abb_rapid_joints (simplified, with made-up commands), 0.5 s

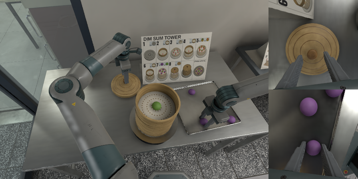R joints 114 27 -127 129 -88 57 -10, 453 -123 18, 0 0 -100, -97 -25 0, 41. L joints 98 41 -98 78 97 -88 -37, 706 317 96, 0 0 -100, -96 -27 0, 58. Torso joints 579. Base. Camera 122 256 802, 57 1 -82, 0 -100 -1
T_ROB_R: MoveAbsJ [114.4,26.7,-126.8,128.9,-87.5,57.4,-10.3], v10, fine, tool0;
T_ROB_R: g_MoveTo 41.3;
T_ROB_L: MoveAbsJ [98.5,40.7,-98.1,78.4,96.7,-88.4,-37.3], v10, fine, tool0;
T_ROB_L: g_MoveTo 58.4;
Set_torso [579.1];
Set_base [0.0,0.0,0.0];

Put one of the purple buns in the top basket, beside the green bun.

T_ROB_R: MoveAbsJ [118.3,27.8,-124.0,129.3,-81.6,59.7,-12.9], v40, fine, tool0;
T_ROB_R: g_MoveTo 36.6;
T_ROB_L: MoveAbsJ [98.5,40.8,-98.1,78.5,96.7,-88.4,-37.3], v10, fine, tool0;
Set_base [-0.1,0.2,0.0];
